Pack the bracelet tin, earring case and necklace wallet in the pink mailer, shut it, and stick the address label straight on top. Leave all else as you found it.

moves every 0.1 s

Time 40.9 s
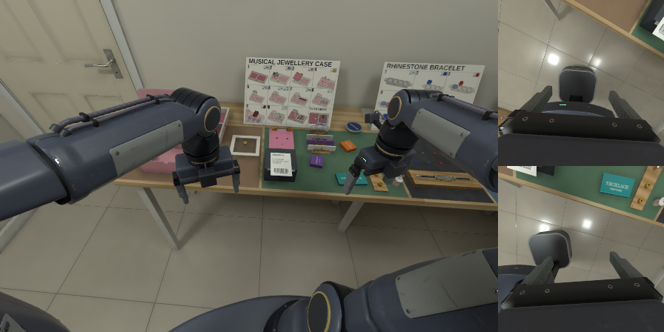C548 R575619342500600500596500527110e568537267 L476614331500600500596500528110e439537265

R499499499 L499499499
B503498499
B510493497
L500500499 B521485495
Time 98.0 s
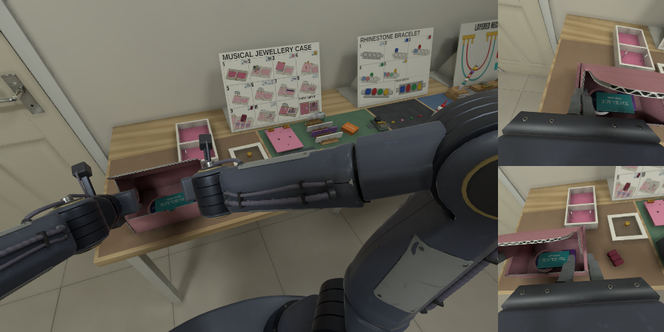C548 R472614344471571564593504538024e551535286 L419623335476568569594498534002e418538232

R519478496492479501500
R515482499492480501500
R513485500493481501500
R514486500494482501500
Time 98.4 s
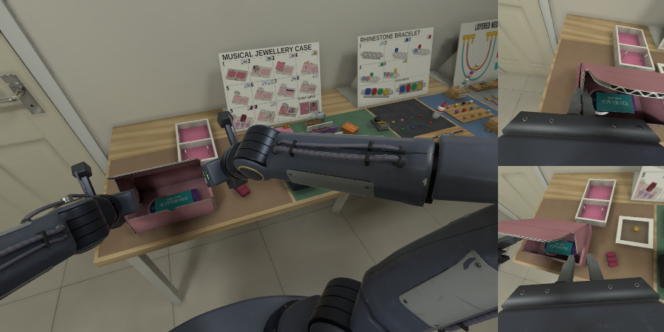C548 R477608344456576548580510559024e567537278 L419622335476568569594498534002e417538232

R515486500493482502500
R514486500493481501500
R515485499490480502500
R515484498484480504500
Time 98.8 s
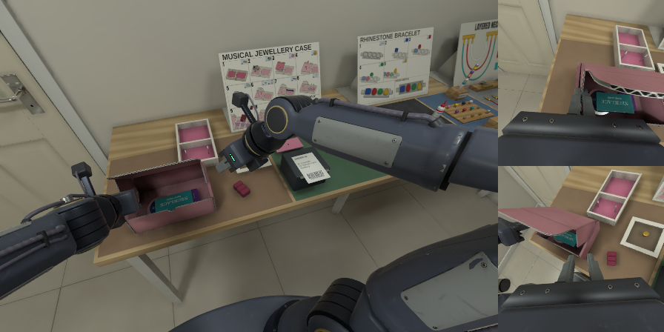C548 R485601344443579521559522578024e570538275 L419622335476568569594498534002e417538232

R512485498478484507500
R504491499474494509500
R498496499471502508500
R495500499470507507500
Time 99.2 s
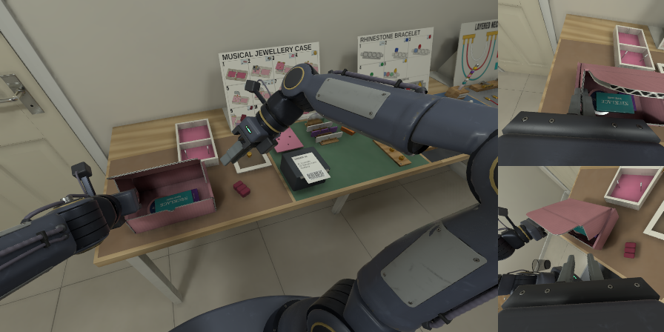C548 R486598344433573487550557566024e564537284 L419622335476568569594498534002e417538232

R494501499470509507500
R493501499471509507500
R493500500470510506500
R493499501470510506500
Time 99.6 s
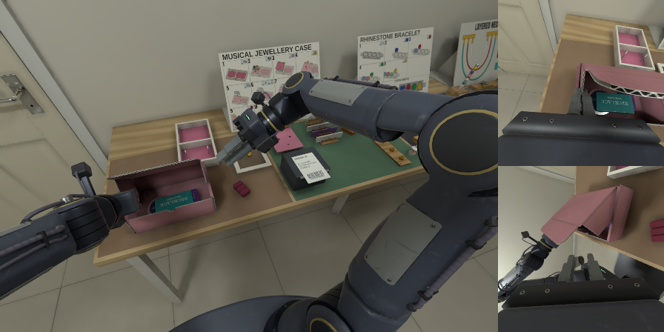C548 R483598345424557469550582527024e559539294 L419622335476568569594498534002e417538231

R493499501470510507500
R493499501471509507500
R493499501471509507500
R493499502471510507500
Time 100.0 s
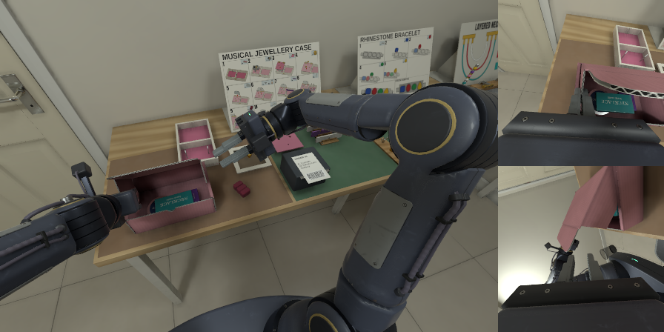C548 R480598345414533461542589483024e556542303 L419622335476568569594498534002e417538231

R493499503471510507500
R493498504471510507500
R492498503471509506500
R489499502473509506500
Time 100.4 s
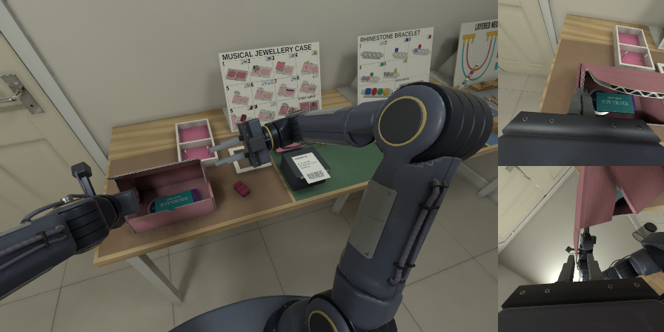C548 R477597347408512463531579447024e555545309 L419622335476568569594498534002e417538231

R484499499477507505500
R478499495488504503500
R474499492496502501500
R474499490
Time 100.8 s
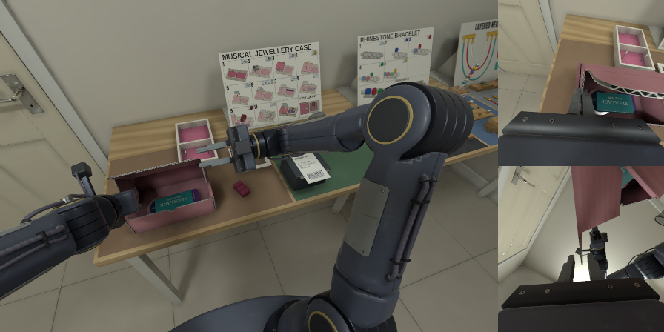C548 R467597345405500469523566429024e553546312 L419622335476568569594498534002e417538231

R480500492
R490499495
hold
hold
hold
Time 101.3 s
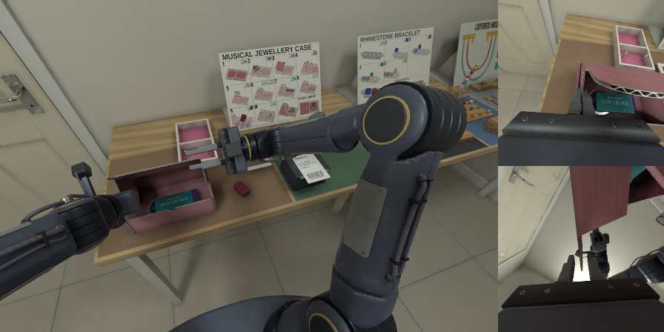C548 R463597344405500469523566429024e551546312 L419622335476568569594498534002e417538231

R500500499500500500476
hold
hold
hold
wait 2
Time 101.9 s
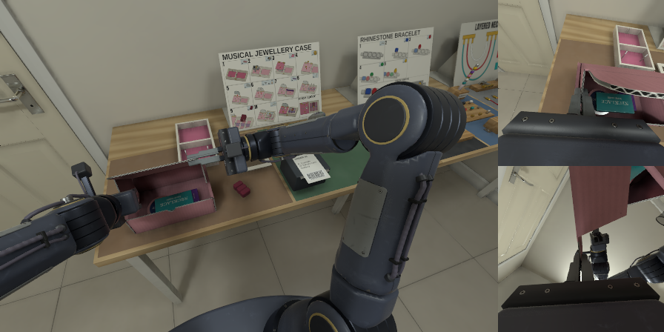C548 R463597344405500469523566429002e551546312 L419622335476568569594498534002e417538231

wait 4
L500499499500500500522
hold
hold
hold
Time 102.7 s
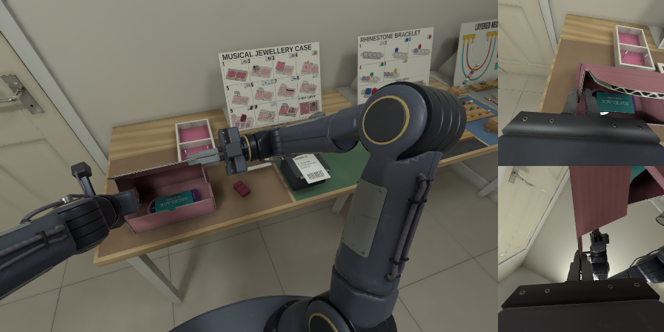C548 R463597344405500469523566429002e551546312 L419622335476568569594498534022e417538231

L501500499
hold
hold
hold
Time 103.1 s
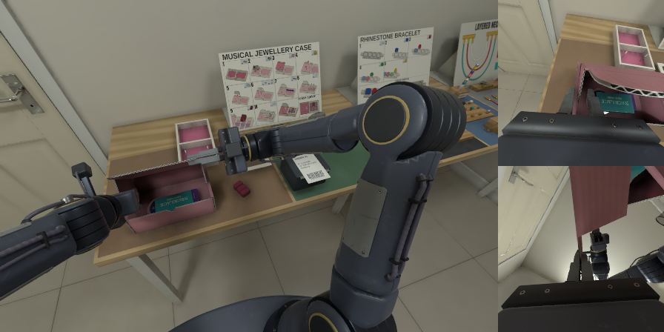C548 R463597344405500469523566429002e551546312 L419623335476568569594498534024e417538231

L503489490500500500530
L505479481
L503470477497504503500
L497466481494509506500
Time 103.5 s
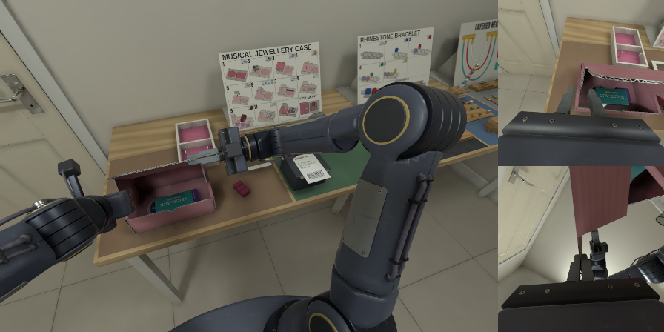C548 R463597344405500469523566429002e551546312 L420613328477570568595501531036e411542221

L491465488490513509500
R500500499502500501500 L487465492488516511500e483513489
R501502497508499503500 L487466495488517511500e486509496
R502505494515499505500 L488468495488518511500e491505501
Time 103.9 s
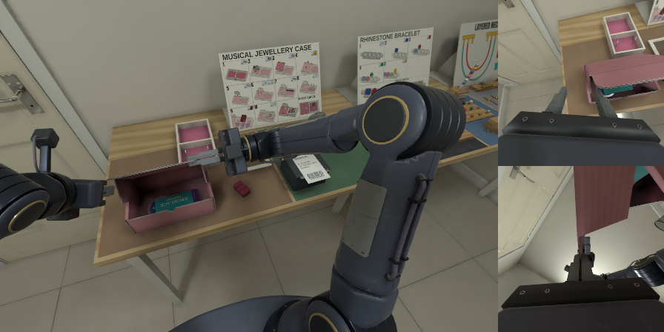C548 R463598343405500469522572434002e551546313 L415599325481577561598518507054e403549214

R503508492520500507500 L493474497488518511500e498499506
R503510491525500508500 L499480499489518510500e502495511
R503513491530500510500 L507489503490518510500e506491515
R503515492534500511500 L515497505490519509500
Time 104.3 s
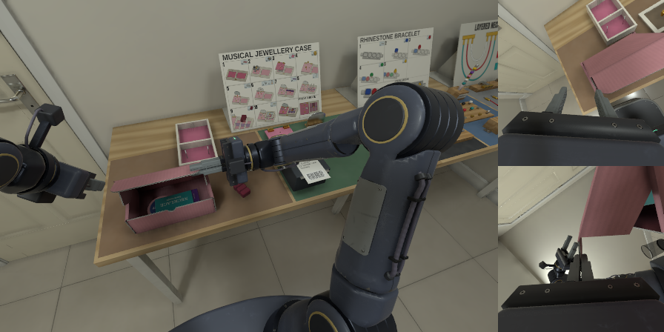C548 R464603340405500469511593465002e552547314 L415593325485584552592531477054e403547218

R502517493537500512500 L521504507490520508500
R502517495538500512500 L525508508491520507500
R502517496538500512500 L527510509491520507500
R501517498537500511500 L527511509491521507500
